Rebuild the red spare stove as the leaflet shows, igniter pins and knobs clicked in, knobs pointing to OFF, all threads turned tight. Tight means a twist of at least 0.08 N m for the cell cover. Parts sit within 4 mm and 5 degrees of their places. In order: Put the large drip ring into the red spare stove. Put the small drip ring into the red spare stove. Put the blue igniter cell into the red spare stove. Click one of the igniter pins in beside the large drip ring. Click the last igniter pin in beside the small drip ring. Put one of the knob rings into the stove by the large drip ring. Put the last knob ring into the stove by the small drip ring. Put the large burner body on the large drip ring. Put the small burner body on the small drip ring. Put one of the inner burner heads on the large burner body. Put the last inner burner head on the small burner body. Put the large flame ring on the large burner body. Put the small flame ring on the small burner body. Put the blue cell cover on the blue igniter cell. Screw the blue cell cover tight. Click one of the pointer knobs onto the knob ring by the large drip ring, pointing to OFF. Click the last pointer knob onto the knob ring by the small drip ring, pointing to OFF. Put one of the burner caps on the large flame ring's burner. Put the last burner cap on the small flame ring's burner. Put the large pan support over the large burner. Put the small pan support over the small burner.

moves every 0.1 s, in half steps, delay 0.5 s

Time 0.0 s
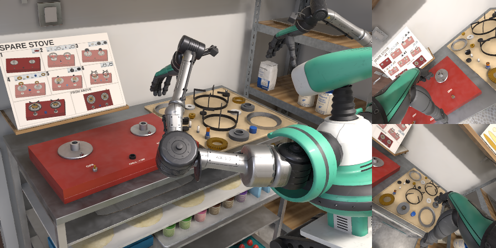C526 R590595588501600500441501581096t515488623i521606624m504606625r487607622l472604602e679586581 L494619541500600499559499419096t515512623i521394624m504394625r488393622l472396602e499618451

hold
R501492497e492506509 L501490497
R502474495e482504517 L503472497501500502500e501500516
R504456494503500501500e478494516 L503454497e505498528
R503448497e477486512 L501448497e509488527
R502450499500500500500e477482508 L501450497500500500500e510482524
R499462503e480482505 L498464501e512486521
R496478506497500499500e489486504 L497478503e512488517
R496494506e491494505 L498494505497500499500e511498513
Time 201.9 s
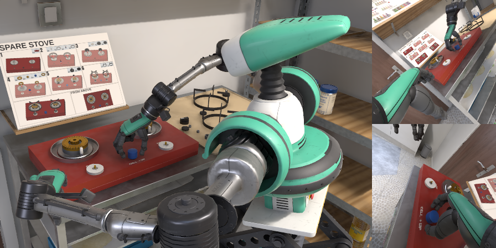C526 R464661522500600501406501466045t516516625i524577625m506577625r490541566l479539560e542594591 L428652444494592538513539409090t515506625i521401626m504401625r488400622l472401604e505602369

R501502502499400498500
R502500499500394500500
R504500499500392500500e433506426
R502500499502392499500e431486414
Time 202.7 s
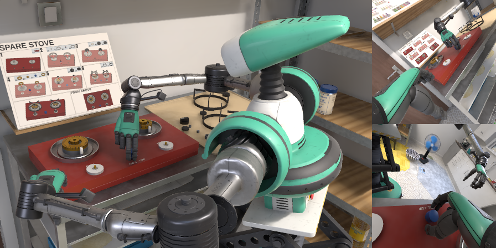C526 R464661522499600500514500401045t516516625i524577625m506577625r490541566l479539560e533614584 L428652444494592538513539409090t515506625i521401626m504401625r488400622l472401604e505602369

R500498500504410501500e476454424
R498496501504432501500e487452443
R499496503504464501500
hold
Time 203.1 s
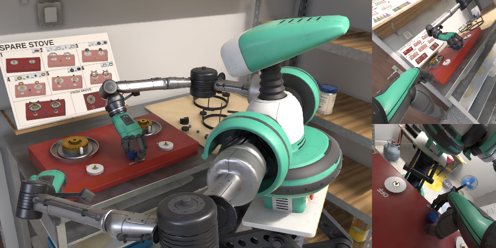C526 R464661522500600498581499442045t516516625i524577625m506577625r490541566l479539560e520612565 L428652444494592538513539409090t515506625i521401626m504401625r488400622l472401604e505602369

R501500502
R501500502500500500500t499504500i500497500m500497500
Rt499505500i500495500m500495500
Rt500505500i500495500
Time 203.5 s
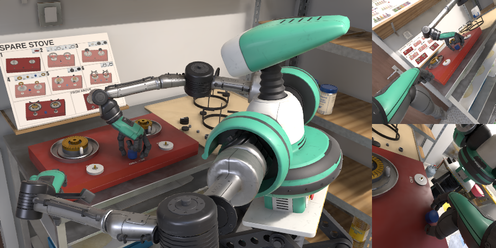C526 R464661522500600499600500498045t516516625i524577625m506577625r490541566l479539560e515604549 L428652444494592538513539409090t515506625i521401626m504401625r488400622l472401604e505602369

Rt500505500i500495500m500495500
Rt500505500i500495500m500495500
Rt500505500i500495500m500495500
Rt500499500i500495500m500495500
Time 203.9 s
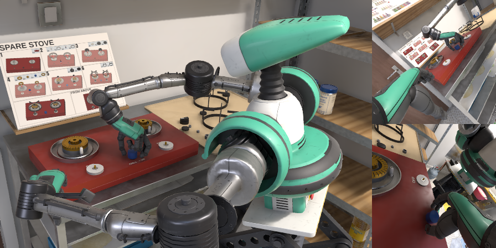C526 R464661523500600500600500499042t515518625i524575625m506575625r490541566l479539560e515603548 L428652444494592538513539409090t515506625i521401626m504401625r488400622l472401604e505602369

Ri500495500m500495500
Ri500495500m500495500
Rt500504500i500499500m500499500
Rt501512498i499496499m500497499r500500499l500501499
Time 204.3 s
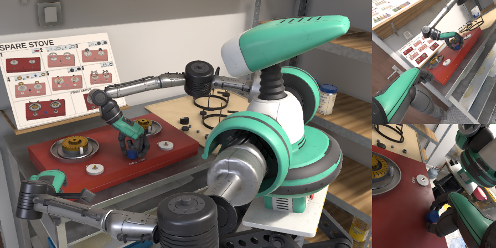C526 R464661523500600500600500499031t515523625i524569625m506569625r490541566l479539560e515603548 L428652444494592538513539409090t515506625i521401626m504401625r488400622l472401604e505602369

Rt502519495i499493497m500494496r500500497l501500497
R500500500500506500500t502522494i499490497m500491496l501500497
R502500499500530500500r500500497l501501497e502514518
R502498499500558500500t502521494i498489497m499489496r500500497l501500497e509526539
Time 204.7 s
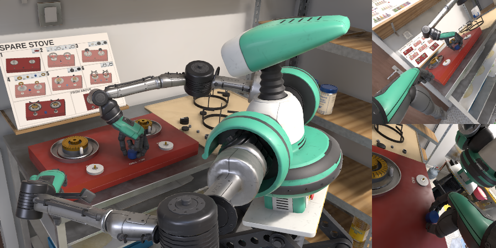C526 R464661523500600500600500499028t515522625i524564626m506564626r490541566l479539560e515603548 L428652444494592538513539409090t515506625i521401626m504401625r488400622l472401604e505602369

R502498499500584500500l500500498
R502498499498600501500r500500497l500500498
R499498498497606499500e541504596
R499498498497608499500m500490496r499501497l500501498
R499496498498608501500
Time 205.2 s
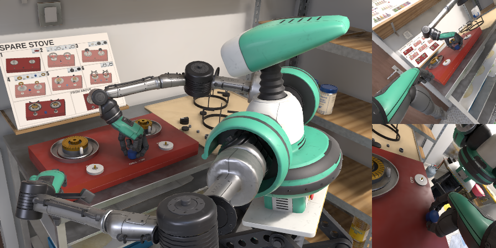C526 R464661523500600500599500489024t515525624i524563625m507564625r490541563l479539556e515604550 L428652444494592539513539409090t515506625i521401626m504401625r488400622l472401604e505602369

R498496501498608501500e569486591
R498496501498608501500t501521494r500501498l500501499
R498496501499606503500e566464562
R498496501497596503500e555450543
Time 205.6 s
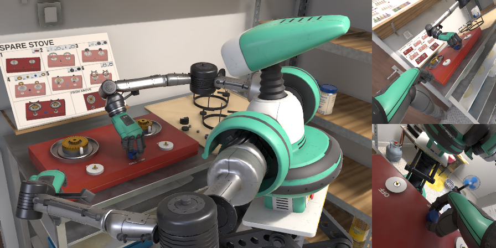C526 R464661522500600501569500428024t515525624i524563625m506564625r491540559l479540554e521608566 L428652444494592538513539409090t515506625i521401626m504401625r488400622l472401604e505602369

R497496499497588503500
R497496499498582501500
R497496499498574501500e512416485
R497496499498568501500
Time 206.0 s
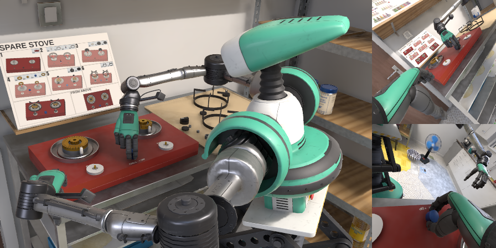C526 R464661522501600501494501400024t515525624i524564626m506564625r490541557l478541552e534605585 L428652444494592539513539409090t515506625i521401626m504401625r488400622l472401604e505602369

R499496498500568500500e496452476
R500498500499574498500e489504493
R498496501500580500500e478532499
R498496501500590500500
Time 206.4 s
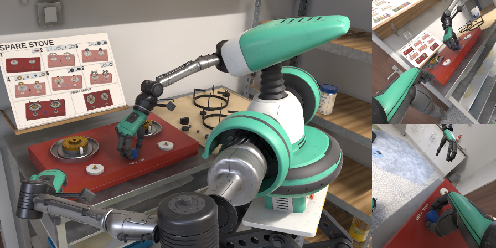C526 R464662522500600500432500426024t515525624i524563626m506564625r490542556l478541551e543593591 L428652444494592538513539409090t515506625i521401626m504401625r488400622l472401604e505602369

R498498501500600500500
R498498501500606500500e442492435
R498498501501610497500
R500498500501610497500e441504421
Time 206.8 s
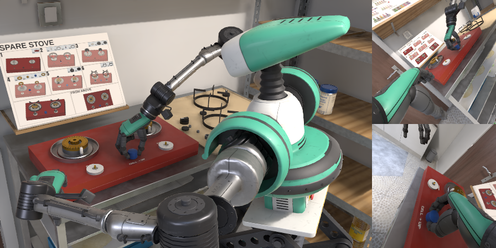C526 R464662522501600500404501471024t514525624i524563626m506564625r490542556l478541551e543583587 L428652444494592538513539409090t515506625i521401626m504401625r488400622l472401604e505602369

R501498502501610497500
R503498501501608497500
R503498501499608498500e460530431
R502498499499608498500e464556443
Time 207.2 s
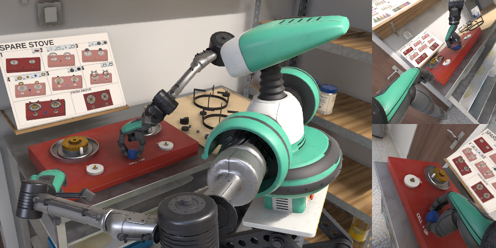C526 R463661522500600499409500541024t514525624i524563626m506564625r490542556l478541551e533585579 L428652444494592538513539409090t515506625i521401626m504401625r488400622l472401604e505602369

R504498501499608496500
R504500501499578496500t505521494r500501499
hold
R504498499499508498500
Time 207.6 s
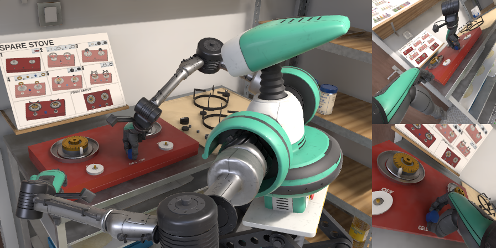C526 R463661523499600500468500595024t513525624i524563625m506564625r490542556l478541551e522589563 L428652444494592538513539409090t515506625i521401626m504401625r488400622l472401604e505602369

hold
hold
hold
hold
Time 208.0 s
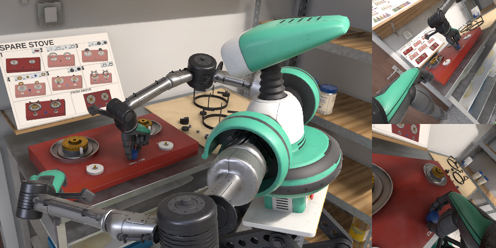C526 R463661523499600500538500592024t513525624i524563625m506565625r490542556l478541551e516599553 L428652444494592538513539409090t515506625i521401626m504401625r488400622l472401604e505602369

hold
R504498499
hold
hold
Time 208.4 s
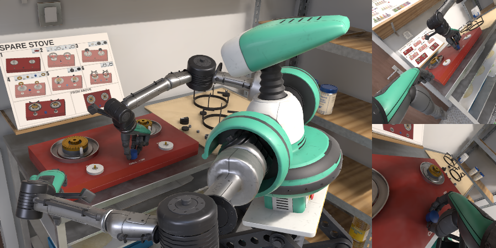C526 R463661523499600501541500591024t514525624i524563625m506564625r490543556l478541551e516599553 L428652444494592538513539409090t515506625i521401626m504401625r488400622l472401604e505602369

R504498499499528498500e497494484
R504498499499550498500e495490472
R502498499500536500500i498489496m500492497
R502498499500514500500
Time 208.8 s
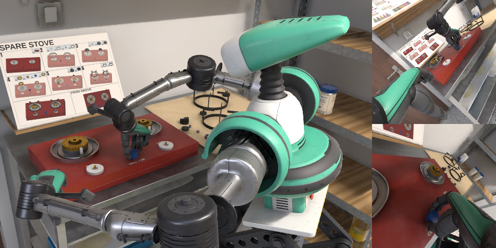C526 R464661523499600500541500591024t515525624i524563626m506564625r490543556l478541551e516599553 L428652444494592538513539409090t515506625i521401626m504401625r488400622l472401604e505602369

hold
hold
Rt500516496i499492498m500493498
Rt500506499i500497499m500498499
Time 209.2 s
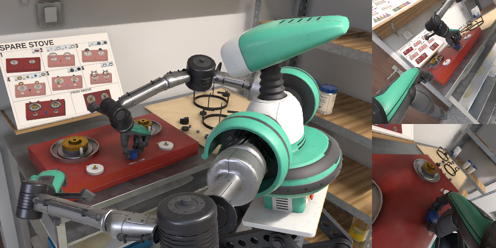C526 R464661523500600500558500582024t516525624i524563626m506563625r490543556l478541551e515598550 L428652444494592538513539409090t515506625i521401626m504401625r488400622l472401604e505602369

Rt500499500i500501500m500501500
Rt500499500m500501500
Rt500498500i499502500m500502500
Rt500498500i500502500m500502500
Rt499495500i500507500m500507500r500499501l500499501
Rt499493500i500512500m500511500r500499502l500499504
Rt499496500i500510500r500500505l500499503
Ri500505500r500499504l501499506
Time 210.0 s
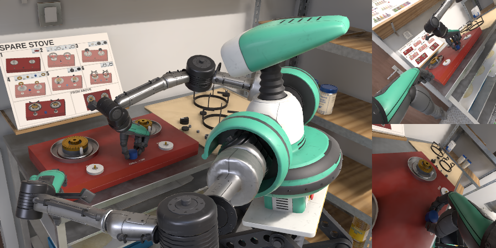C526 R464661523500600500562499578028t517522625i524565626m506565625r490543556l478541551e515598549 L428652444494592538513539409090t515506625i521401626m504401625r488400622l472401604e505602369

Rr500498507
Rr500499505l501499504
R500500500500496500500r500500504
R500500500500472500500r500500502e505498513
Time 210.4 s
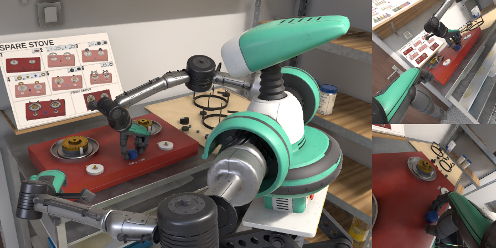C526 R464661523500600500562499578043t516517625i524575626m506574625r490542557l478540554e515598549 L428652444494592538513539409090t515506625i521401626m504401625r488400622l472401604e505602369

R500500500500444500500e508506531
R500498500500418500500e511508545
R498498501501402502500
R497498499501396502500
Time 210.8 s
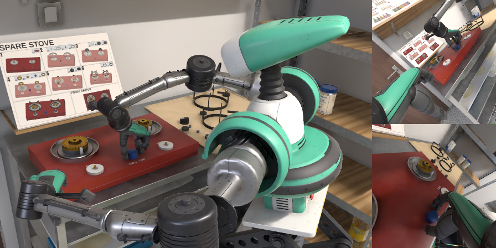C526 R464661523500600500562499578046t515516625i524577626m506577625r490540565l479539559e515598549 L428652444494592538513539409090t515506625i521401626m504401625r488400622l472401604e505602369

R499496498501394502500
R499498498501394502500e540470569
R499498498500394500500
R501498497500394500500e555484576
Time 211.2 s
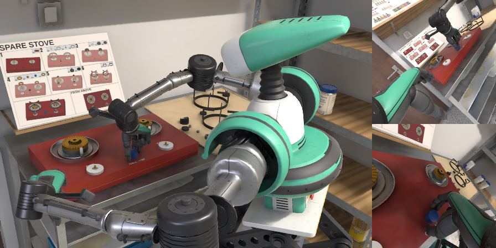C526 R464661523501600500518500598046t515516625i524577626m506577625r490540566l479539559e517599555 L428652444494592539513539409090t515506625i521401626m504401625r488400622l472401604e505602369

R502498499501394502500
R502498499501392502500e562504570
R502500499500394500500
R499498503498404501500e550510546
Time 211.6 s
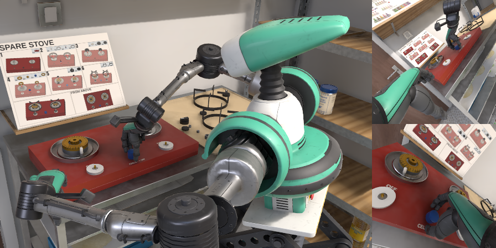C526 R463661522500600500442500581046t515516625i524577626m506577625r490540566l479539559e524594569 L428652444494592539513539409090t515506625i521401626m504401625r488400622l472401604e505602369

R501500502498414501500
R501498502498420501500
R498498501498424501500
R498500501498424501500
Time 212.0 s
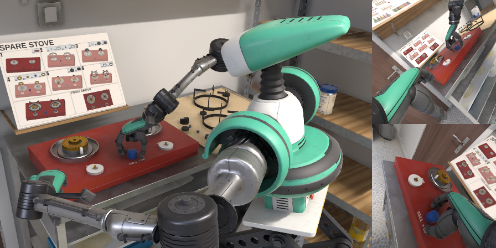C526 R464661522500600501401500513046t515516625i524577626m506577625r490540566l479539559e536592584 L428652444494592539513539409090t515506625i521401626m504401625r488400622l472401604e505602369

R499500503499420498500e490572501
R499500503499414498500e477586489
R501502502499406498500
R503502501500400500500
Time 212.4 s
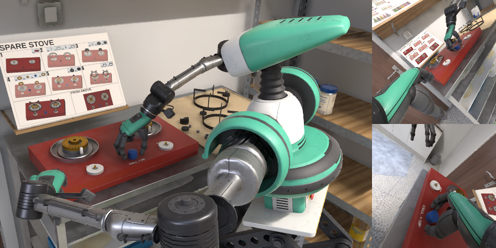C526 R464661522500600501414500450046t515516625i524577626m506577625r490540566l479539559e544595592 L428652444494592539513539409090t515506625i521401626m504401625r488400622l472401604e505602369

R502500499500394500500
R502500499500392500500e429506423
R502500499502392499500e430486412
R502500499502392499500
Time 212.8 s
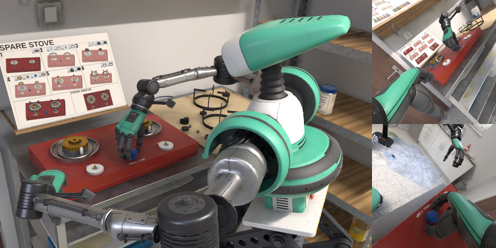C526 R464661522500600501460501408046t515516625i524577626m506577625r490540566l479539559e542608592 L428652444494592538513539409090t515506625i521401626m504401625r488400622l472401604e505602369

R503500501504392499500e444482399
R503500501504392501500
R500498500504400501500e468466412
R500498500504416501500e478450429
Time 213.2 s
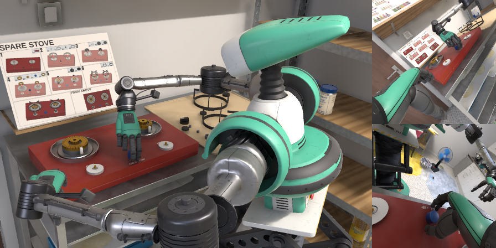C526 R465661522499600499537500407046t515516625i524577626m506577625r490540566l479539559e529614579 L428652444494592538513539409090t515506625i521401626m504401625r488400622l472401604e505602369

R499496503504438501500e490454451
R499498503502468499500
R501500502502492499500
hold
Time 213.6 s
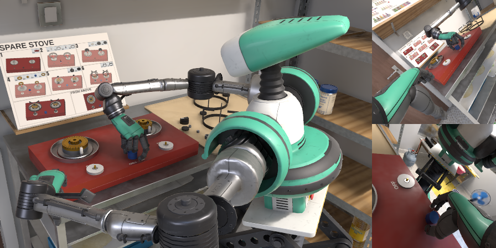C526 R465661522500600498593500463046t515516625i524577626m506577625r490540566l479539559e518611559 L428652444494592538513539409090t515506625i521401626m504401625r488400622l472401604e505602369

Rt500505500i500495500m500495500
R500498500t500506500i500494500
Rt500506500i500494500m500495500
Rt500505500i500494500m500495500
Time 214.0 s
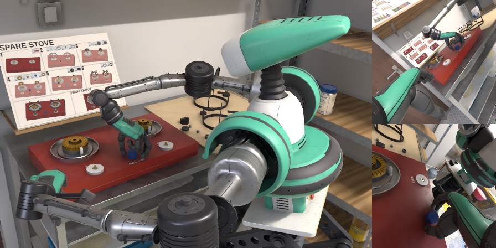C526 R465661522501600499600499500046t515516625i524577626m506577625r490540566l479539559e515603549 L428652444494592538513539409090t515506625i521401626m504401625r488400622l472401604e505602369

Rt499500500i500494500m500495500
Ri500494500m500495500
Ri500494500m500495500
Ri500494500m500495500
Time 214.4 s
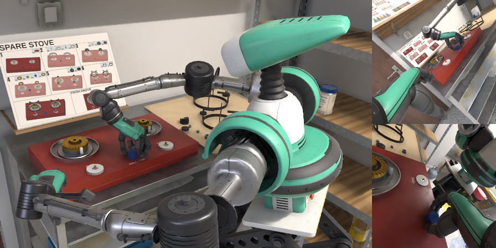C526 R465661523500600500600500499037t515520625i524572626m506573625r490540566l479539559e515603549 L428652444494592538513539409090t515506625i521401626m504401625r488400622l472401604e505602369

Ri500494500m500495500
Ri499498500m500497500
Rt501510498i499496498m500497498r500500499
Rt501518496i498493497m500495497r500500497l500500498
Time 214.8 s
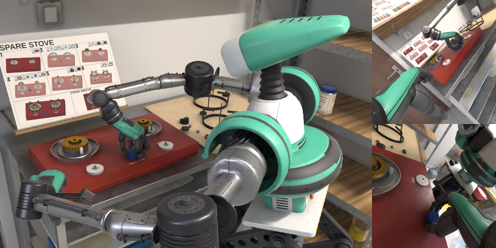C526 R465661523500600500600500499030t515521625i524565626m506567625r490540566l479539559e515603549 L428652444494592538513539409090t515506625i521401626m504401625r488400622l472401604e505602369

Rt502524494i498489496m499491496l501500497
Rt502522494r500500497
R502498499500510500500i498488496m500490496r500500497l501501497
R501498497500536500500r500500497
R501498497498564501500r500500497l500500498
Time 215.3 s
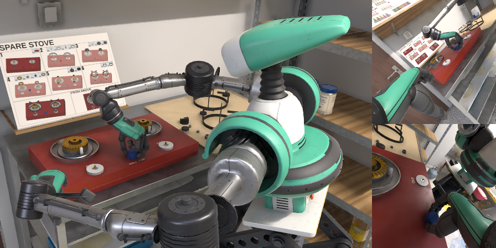C526 R465661523500600500600500499026t515522625i524561626m506563625r490540566l479539559e515603549 L428652444494592538513539409090t515506625i521401626m504401625r488400622l472401604e505602369

R502498499498586501500r500500497l500500498
R500498500498600501500
R500498500498606501500
R498496501497608499500r499501498l500501498e555494600
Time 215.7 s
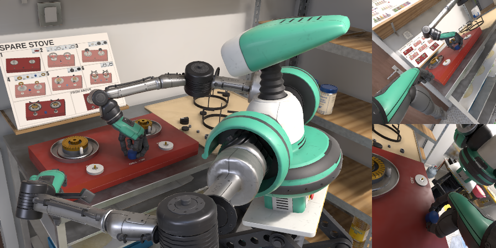C526 R465661523500600500600500492024t515523624i524561626m506563625r490540561l479539555e515603549 L428652444494592538513539409090t515506625i521401626m504401625r488400622l472401604e505602369

R498496501497608499500
R498496501498608501500e569478586
R499496503499608503500m499490496r500502499l500501499
R499496503499604503500e563454555
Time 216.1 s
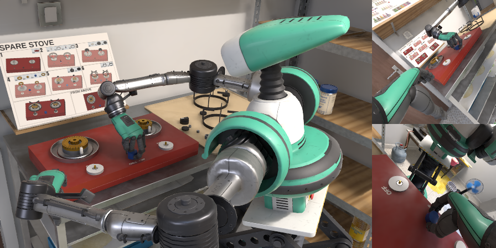C526 R465661522500600501574501432024t515523624i524561626m507563625r491540558l479540553e519606562 L428652444494592539513539409090t515506625i521401626m504401625r488400622l472401604e505602369

R499496503498596501500
R498496501498588501500e535424509
R500496500499576503500
R500496500501564502500e510404467
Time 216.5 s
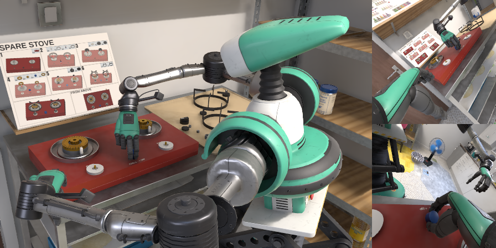C526 R464662522501600501501501400024t514524624i524561626m507563625r490541557l479541551e531603582 L428652444494592539513539409090t515506625i521401626m504401625r488400622l472401604e505602369

R500496500501558502500
R502496499501556502500
R502496499502554499500e495434442
R503498501502556499500e494480475
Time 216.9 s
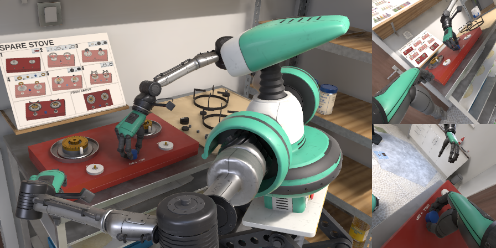C526 R464662521501600500436500423024t514524624i524561626m506563625r490542556l478541551e542591589 L428652444494592539513539409090t515506625i521401626m504401625r488400622l472401604e505602369

R503496501500556500500t506520495m500489495e490514501
R503496501500562500500e483520499
R503498501502582499500
R502498499502600499500e454508450
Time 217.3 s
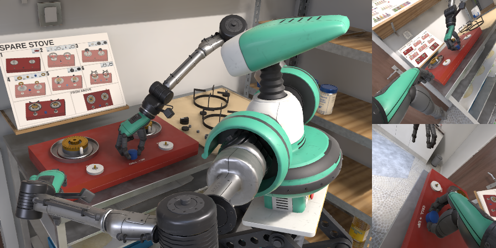C526 R464662522500600499409500458024t513524624i524561626m506564625r490542556l478541551e543571579 L428652444494592538513539409090t515506625i521401626m504401625r488400622l472401604e505602369

R501498497502606499500e443536458
R502498499502608499500e438566468
R504498501501608497500
R504498499501608497500
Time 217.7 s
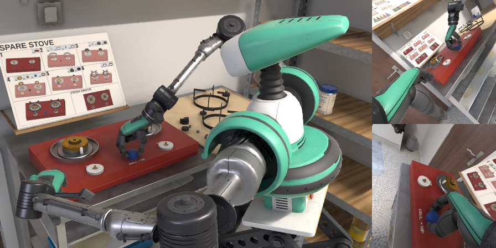C526 R463662522500600499400500504024t514524624i524562626m507564625r490542556l478541551e540571577 L428652445494592538513539409090t515506625i521401626m504401625r488400622l472401604e505602369

R503498497501608497500
R503498497499606498500e460562452
R503498497499606498500e463596466
R504498499501602497500
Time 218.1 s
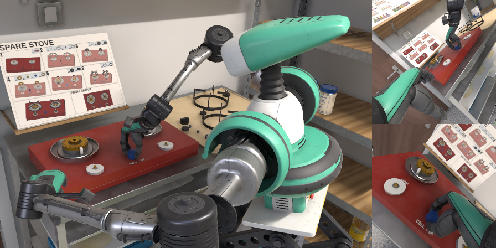C526 R463662523499600499433500575024t515524624i524562626m507564625r490542556l478541551e529579569 L428652444494592538513539409090t515506625i521401626m504401625r488400622l472401604e505602369

R504500499501588497500e484530459
R503498497499564498500e490498465
R501498497500532500500
R501498497500510500500t501519495
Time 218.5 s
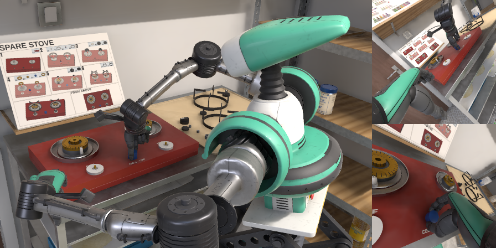C526 R463661523499600499508501600024t516525624i524562626m507564625r490542556l478541551e520589557 L428652444494592538513539409090t515506625i521401626m504401625r488400622l472401604e505602369

hold
hold
Rt500513497i499491497m499493497
Rt500503500i500498500m500498500
